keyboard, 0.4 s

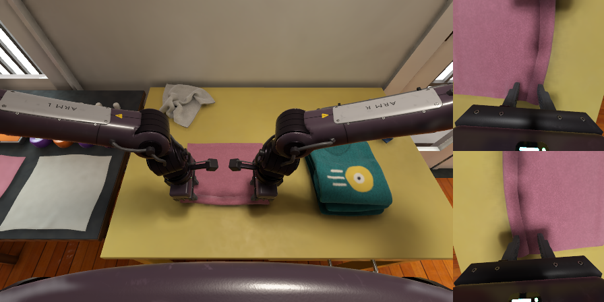R 84 601 261, -15 99 7, 0 -7 100, 37. L -97 601 262, 15 99 7, 0 7 -100, 37. Base. Head 0 56. Camera 1416, 0 83 55, 100 0 0

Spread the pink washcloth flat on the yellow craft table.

R> a23 r2 s13 j6 z6 L> d23 r3 s13 l6 z6
